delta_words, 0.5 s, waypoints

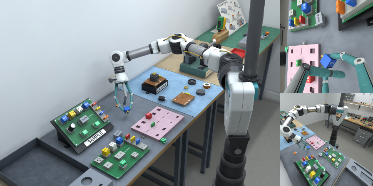R -94 1029 1543, 17 85 -49, -27 52 81, 41, tips 0 41 170, 19 8 204, -18 7 204. Base. Camera 1118, -1 52 86, 100 2 0

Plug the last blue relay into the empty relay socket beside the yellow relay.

R right 43 up 13 near 22 tipaway 30 cw 21 tipleft 5 close 15t500500500i487498497m513498497 B500500500
